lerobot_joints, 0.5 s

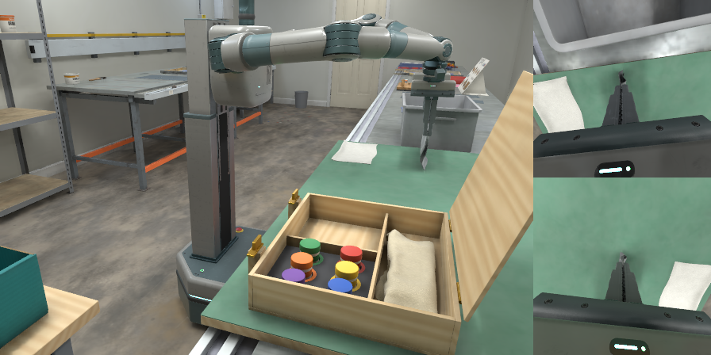R joints 98 19 -102 66 -81 84 -44, 753 -130 135, 3 0 -100, -100 0 -3, 2. L joints 105 16 -116 66 -69 76 -46, 754 126 136, 3 0 -100, 100 0 3, 2. Torso joints 663. Base. Camera 688 -1529 447, -32 88 -35, 94 34 1
{"right_j1.pos": 98.3, "right_j2.pos": 18.8, "right_j3.pos": -101.9, "right_j4.pos": 65.9, "right_j5.pos": -80.5, "right_j6.pos": 83.7, "right_j7.pos": -44.0, "right_grip.pos": 2, "left_j1.pos": 104.8, "left_j2.pos": 16.3, "left_j3.pos": -115.8, "left_j4.pos": 65.6, "left_j5.pos": -69.1, "left_j6.pos": 75.7, "left_j7.pos": -45.9, "left_grip.pos": 2, "t1.pos": 663.2, "forward.pos": 0.0, "left.pos": 0.0, "turn_left.pos": 0.0}

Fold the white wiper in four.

{"right_j1.pos": 96.9, "right_j2.pos": 24.5, "right_j3.pos": -104.0, "right_j4.pos": 82.1, "right_j5.pos": -87.0, "right_j6.pos": 76.7, "right_j7.pos": -32.7, "right_grip.pos": 0, "left_j1.pos": 105.3, "left_j2.pos": 20.9, "left_j3.pos": -118.9, "left_j4.pos": 81.8, "left_j5.pos": -76.5, "left_j6.pos": 66.4, "left_j7.pos": -34.3, "left_grip.pos": 0, "t1.pos": 663.2, "forward.pos": 0.1, "left.pos": 0.0, "turn_left.pos": 0.0}
